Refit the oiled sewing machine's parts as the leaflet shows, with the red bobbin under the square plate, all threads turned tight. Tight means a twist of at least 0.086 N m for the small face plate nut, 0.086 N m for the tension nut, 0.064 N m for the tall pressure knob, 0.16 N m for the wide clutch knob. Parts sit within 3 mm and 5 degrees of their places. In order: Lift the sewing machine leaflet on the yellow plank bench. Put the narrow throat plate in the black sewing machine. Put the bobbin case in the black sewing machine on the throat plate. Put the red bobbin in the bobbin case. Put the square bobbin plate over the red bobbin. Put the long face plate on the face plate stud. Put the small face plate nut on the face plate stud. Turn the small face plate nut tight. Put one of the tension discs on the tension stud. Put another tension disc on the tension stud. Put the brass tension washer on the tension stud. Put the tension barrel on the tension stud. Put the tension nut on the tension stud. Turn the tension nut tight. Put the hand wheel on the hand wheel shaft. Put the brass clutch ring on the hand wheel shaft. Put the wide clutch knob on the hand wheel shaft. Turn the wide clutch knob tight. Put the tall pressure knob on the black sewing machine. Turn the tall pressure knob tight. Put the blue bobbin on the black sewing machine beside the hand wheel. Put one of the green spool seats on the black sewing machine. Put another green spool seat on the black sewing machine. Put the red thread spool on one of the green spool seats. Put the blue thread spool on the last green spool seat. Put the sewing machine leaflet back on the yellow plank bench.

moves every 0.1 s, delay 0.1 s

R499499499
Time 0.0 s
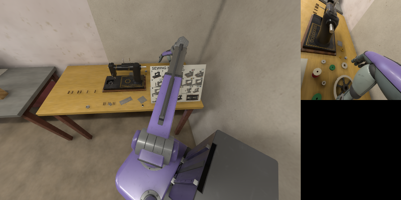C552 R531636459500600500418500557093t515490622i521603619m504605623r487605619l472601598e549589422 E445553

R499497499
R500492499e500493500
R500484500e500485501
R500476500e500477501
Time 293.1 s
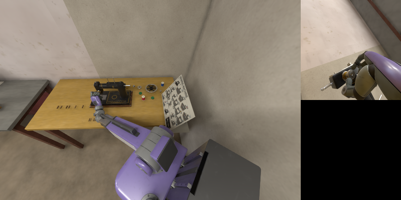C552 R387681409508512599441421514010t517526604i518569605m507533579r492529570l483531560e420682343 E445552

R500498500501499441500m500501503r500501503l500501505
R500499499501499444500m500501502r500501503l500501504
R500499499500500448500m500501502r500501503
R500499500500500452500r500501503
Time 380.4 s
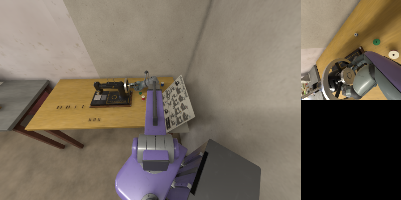C552 R458671422401504489497580560049t515515622i524580623m506580623r492529570l483531561e508643383 E445552

R500500498556502502500r500501503l500501506
R500501498556502502500r500501503
R500501499556501502500l500501504
R501500499556501503500
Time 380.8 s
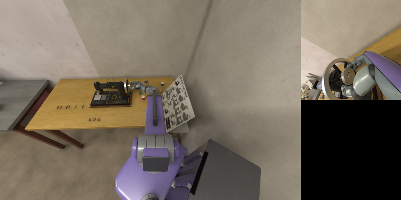C552 R457671422400509495497516599050t515515622i524580623m506580623r491531577l482532568e508656373 E445552

R501500500555501503500
R501501500548501503500
R500501500538500502500
R500500499522500502500
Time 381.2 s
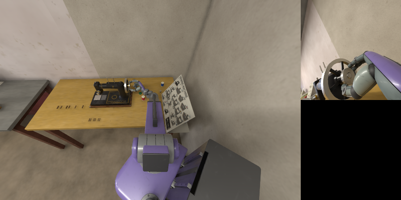C552 R458671422400508503498447584050t515515622i524580623m506580623r491532579l482532570e508673377 E445552

hold
hold
hold
Rt500501500i499498500m500499500
Rt500504500i499495500m500495500
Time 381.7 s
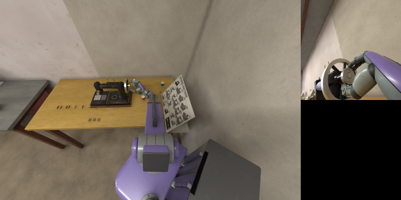C552 R458671422400506504499431573050t515515622i524580623m506580623r491532579l482532570e508677381 E445552

Ri500495500
R499500500499500500500t500503500i500495500m500496500
R499500500497500500500t500502500i500499500m500501500
R500499500495500500500
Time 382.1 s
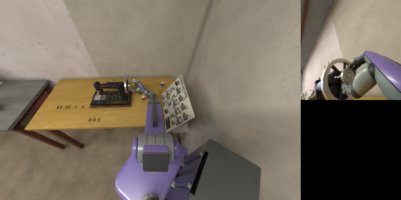C552 R458671422400506504499432573042t515518622i524576623m506576623r491532579l482532570e508677381 E445552

R500499499489500499500t500503500
R500499500480500499500t501507499i499494499m500496499r500499499
R499499500463499498500t502521494i499486498m500488497r500499496l501499497
R499499500447499498500t504534487i498480496m500481494l501499496
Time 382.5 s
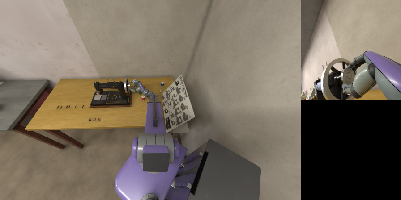C552 R458671422400507503498443582041t514519622i524575623m506576623r491532579l482532570e508674378 E445552

R500499500439500498500t504536486i498479496r500499496
R500499500436501497500t505534487m499482495r500499496l501499496
R500499501437500497500t505531488i497480496m499483495r500499496l501500496
R500499501437500497500t504527491i497483497m499486496r500499496l501500496
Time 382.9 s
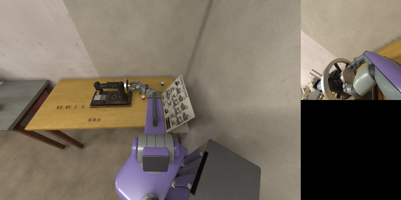C552 R458671422400508496497517598038t514522621i525574623m506574622r492530574l483531565e508657373 E445552

R500500501436500497500t504522494i498486498m500489497r500499496l501500496
R500500501435500497500t503517495i499489498m500491498r500499496l501500496
R499501501435499497500t502514497i499490499m500493499r500499496l501500496
R499501501436499498500t502511498i499492499m500495499r500499496l500500497
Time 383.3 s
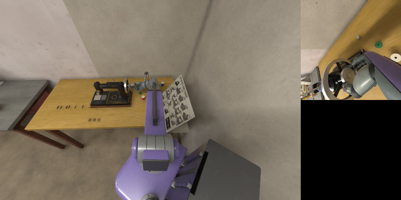C552 R458671422400504491498586551038t515521622i524574623m506574623r492529570l484531560e508642385 E445552

R500501500436499498500r500500496
R500501500437499498500r500500496
R500500500448498499500t502515497i499492499
R500500500460498500500t502516496i499491499m500494498
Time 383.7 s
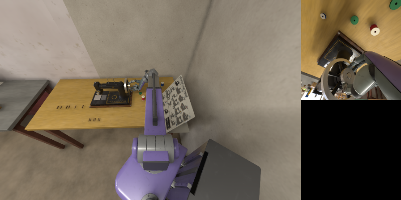C553 R458671422400497491500595468039t514519622i524574623m506574623r492528565l483531557e507641407 E445552

R500500500477499500500t503517496m500493498r500501498
Rt503516496
Rt504516496
hold
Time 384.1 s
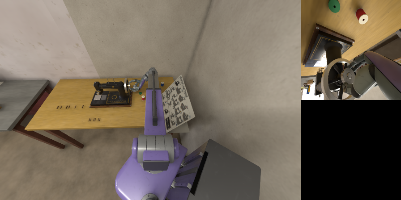C553 R458671423400495492502577436039t514520622i524574623m506574623r492529564l483531556e507645417 E445552

hold
Rt502508498i499495499m500496499r500500499
R500500499501500501500t499500500i500499500m500501500r500500501
R500499499507500501500t500499500i500501500r499500500
R500499500516500501500m500501500r500500499
R500499500532500501500t500500499i500501500m500501500r500500499
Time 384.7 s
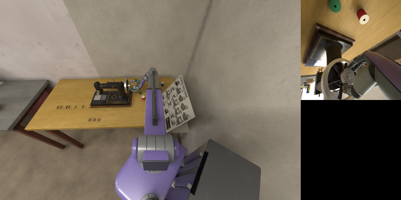C553 R458671422401494491501579438042t514518622i524575623m506575623r492529565l483531556e507645416 E445552

R500499500546500501500t500499500i500501500m500501500
R500497499554500501500t500495500i500505500m500505500r500500501
R500497498556501501500i500506500r500500503l500500502
R500498498557501502500t501498500i500504500m500502500r500499506l499500508
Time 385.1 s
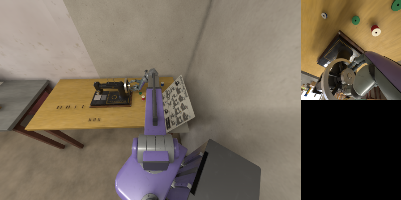C553 R458671423401498488500599488046t514516622i524577623m506578623r492529565l483531556e507640403 E445552

R500499498556501502500i500501500r499502509l500499509
R500498499557501502500t501501500r499502507l500501509
R500499498556502502500r499502505
R500499498556502502500r500501503l500502504
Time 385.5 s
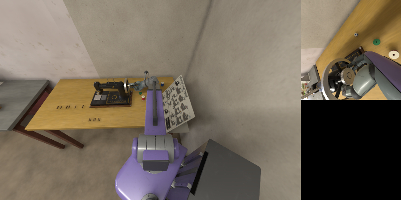C552 R457671422401505490497580560051t515514622i524581623m506580623r492530574l483530566e508643384 E445552

R500500498555501502500i500499500r500501502
R500500499556501502500l500501502
R500500499556501503500l500500502
R500500499557501503500
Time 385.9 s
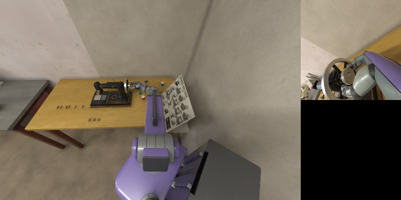C552 R457671422401509495497517599050t515515622i524580623m506580623r491532578l482532569e508656373 E445552

R501501499555501503500
R501501499547501503500
R500501500538500503500
R500500500523500502500
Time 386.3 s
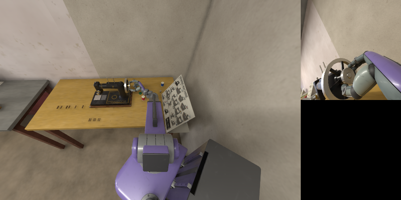C552 R458671422400508503498447585050t515515622i524580623m506580623r491532578l482532570e508673377 E445552

hold
R500499499
hold
hold
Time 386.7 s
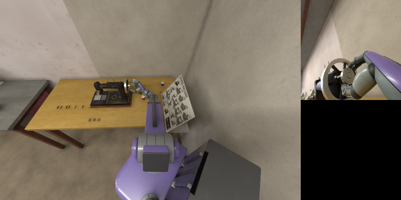C552 R458671422400506504499431572050t515515622i524580623m506580623r491532578l482532570e508677381 E445552

Rt500503500m501497500
Rt500504500i500497500m501495500
R500499500499500500500i500493500m500495500
Ri500492500m500495500
R500500499498500500500t500502500m499500500
